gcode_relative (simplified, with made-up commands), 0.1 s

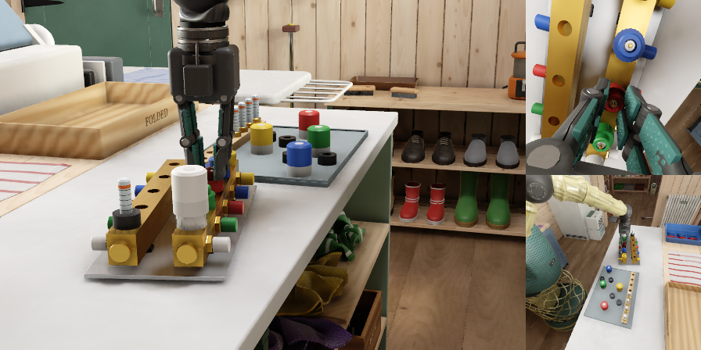R 689 231 92, -1 1 -100, -100 -2 1, 20. Camera 471 1144 350, 15 -95 -28, -99 -15 -2

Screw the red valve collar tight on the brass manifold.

G91 G1 X0.0 Y0.0 Z0.0 A0.0 B0.0 C0.0 S30.2
